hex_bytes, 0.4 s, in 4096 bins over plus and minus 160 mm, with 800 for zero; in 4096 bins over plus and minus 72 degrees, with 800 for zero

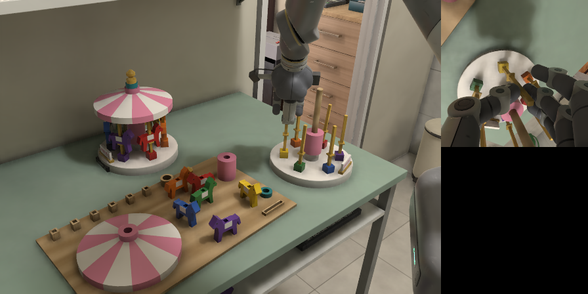R 180 483 997, 5 94 33, 13 -34 93, 2, tips 0 -4 172, 30 32 178, 0 22 180, -30 32 178. Base. Camera 635, 0 50 87, 100 -1 0

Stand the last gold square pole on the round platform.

7FA7C18CD800800800FFF800800800800800800800800800800800800800800800
